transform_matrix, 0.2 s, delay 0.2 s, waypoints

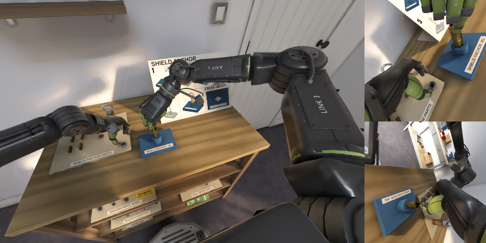R 464 -34 126, 25 25 -94, -58 81 7, 0, tips 16 40 124, 16 55 125, 7 44 67, -10 41 60, -22 40 55. L 508 96 56, -1 -1 -100, -84 54 0, 45, tips 15 -17 124, 24 -77 126, 6 -76 125, -10 -40 66, -21 -39 60. Base. Camera 100 -27 499, 66 -23 -71, -33 -94 0
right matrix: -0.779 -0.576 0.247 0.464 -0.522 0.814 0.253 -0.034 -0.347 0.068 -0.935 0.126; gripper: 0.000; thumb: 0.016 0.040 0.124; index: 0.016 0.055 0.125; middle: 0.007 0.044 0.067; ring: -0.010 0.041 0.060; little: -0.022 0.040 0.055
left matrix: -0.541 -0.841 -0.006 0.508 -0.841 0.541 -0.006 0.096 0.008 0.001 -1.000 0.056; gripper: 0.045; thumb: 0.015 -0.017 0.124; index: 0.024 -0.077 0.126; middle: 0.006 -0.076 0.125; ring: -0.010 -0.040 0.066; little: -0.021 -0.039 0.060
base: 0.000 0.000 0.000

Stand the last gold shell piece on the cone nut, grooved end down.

right matrix: -0.787 -0.565 0.249 0.464 -0.513 0.823 0.245 -0.033 -0.343 0.065 -0.937 0.112; gripper: 0.001; thumb: 0.016 0.045 0.123; index: 0.017 0.049 0.124; little: -0.020 0.040 0.056
left matrix: -0.547 -0.837 -0.007 0.508 -0.837 0.547 -0.008 0.096 0.011 0.001 -1.000 0.050; gripper: 0.038; thumb: 0.015 -0.023 0.123; index: 0.024 -0.073 0.124; middle: 0.006 -0.071 0.124; ring: -0.010 -0.040 0.065; little: -0.022 -0.040 0.059
